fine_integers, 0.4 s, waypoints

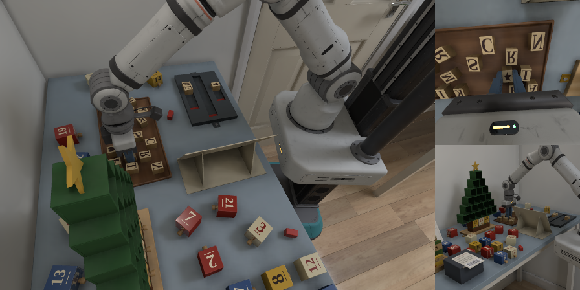R 627 176 30, 0 0 -100, -33 94 0, 21. Base. Camera 463 564 601, -11 -60 -79, -99 4 11
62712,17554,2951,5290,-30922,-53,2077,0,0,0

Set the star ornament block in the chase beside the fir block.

62356,17205,6469,4548,-31044,-55,0,0,-1,0
